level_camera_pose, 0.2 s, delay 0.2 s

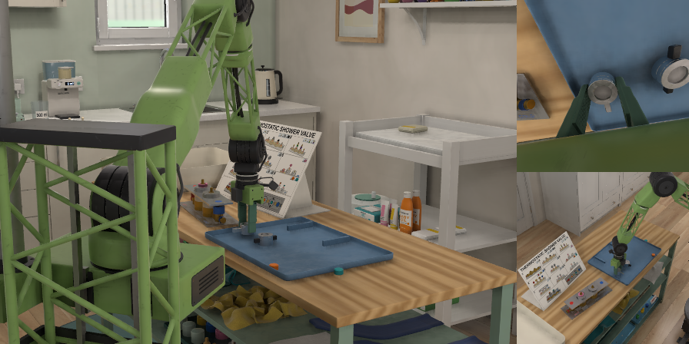R -34 608 2129, 0 100 0, 52 0 -85, 41. Base. Camera 628, 0 20 98, 100 0 0
R492652782500600500552500415041 B500500500

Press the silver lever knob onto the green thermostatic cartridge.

R484637798500600500545500411031
